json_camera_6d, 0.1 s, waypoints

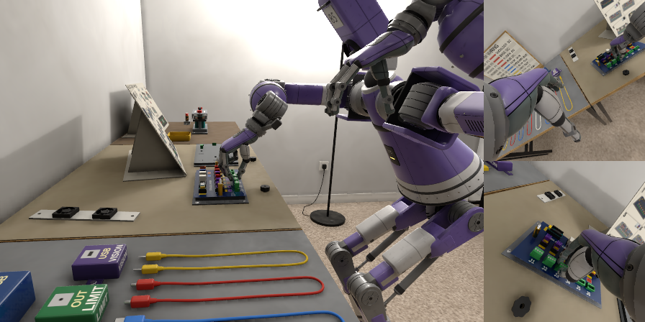R -22 42 907, -2 97 26, -99 1 -11, 6, tips 15 35 124, 24 56 125, 5 55 125, -11 43 56. L 224 -100 596, -1 97 26, 99 -2 10, 96, tips 15 12 123, 21 -106 124, 4 -106 125, -13 -107 122. Base. Camera 317, 1 -96 -26
{"right": {"position": [-0.022, 0.042, 0.907], "rotation": [0.112, 0.257, -0.960, -0.994, 0.010, -0.113], "gripper": 0.006, "thumb": [0.015, 0.035, 0.124], "index": [0.024, 0.056, 0.125], "middle": [0.005, 0.055, 0.125], "ring": [-0.011, 0.043, 0.056]}, "left": {"position": [0.224, -0.100, 0.596], "rotation": [-0.103, -0.261, 0.960, 0.995, -0.015, 0.103], "gripper": 0.096, "thumb": [0.015, 0.012, 0.123], "index": [0.021, -0.106, 0.124], "middle": [0.004, -0.106, 0.125], "ring": [-0.013, -0.107, 0.122]}, "base": [0.000, 0.000, 0.000]}

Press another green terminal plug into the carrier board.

{"right": {"position": [-0.021, 0.045, 0.908], "rotation": [0.117, 0.260, -0.958, -0.993, 0.016, -0.117], "gripper": 0.000, "thumb": [0.018, 0.061, 0.112], "index": [0.021, 0.042, 0.119], "middle": [0.005, 0.043, 0.119], "ring": [-0.011, 0.043, 0.056]}, "left": {"position": [0.222, -0.100, 0.596], "rotation": [-0.094, -0.263, 0.960, 0.995, -0.011, 0.095], "gripper": 0.096, "thumb": [0.015, 0.012, 0.123], "index": [0.021, -0.106, 0.124], "middle": [0.004, -0.106, 0.125], "ring": [-0.013, -0.107, 0.122]}, "base": [0.000, 0.000, 0.000]}
